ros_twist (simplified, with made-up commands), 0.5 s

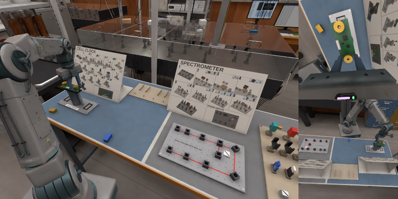R 514 214 151, 0 1 -100, 91 -41 0, 37. Base. Camera -78 -333 595, 77 16 -62, 19 -98 -1

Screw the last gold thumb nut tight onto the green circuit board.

twist: {linear: {x: 0.001, y: 0.000, z: 0.001}, angular: {x: 0.00, y: 0.00, z: 1.89}}
gripper: {position: 0.037}
cmd_vel: {linear: {x: 0.000, y: 0.000}, angular: {z: 0.000}}
